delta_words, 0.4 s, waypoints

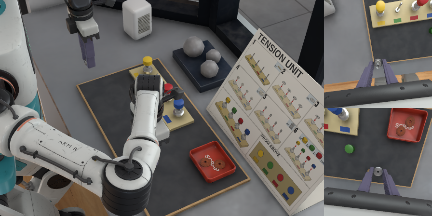R -26 1006 754, 0 100 0, 45 0 -89, 31. L -218 942 1074, 0 100 0, 46 0 -89, 31. Base. Camera 1066, 0 73 68, 100 -1 0

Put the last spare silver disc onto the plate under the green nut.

R right 7 up 46 away 136 tipaway 0 close 4 L right 0 tipaway 0 close 3 B500500500
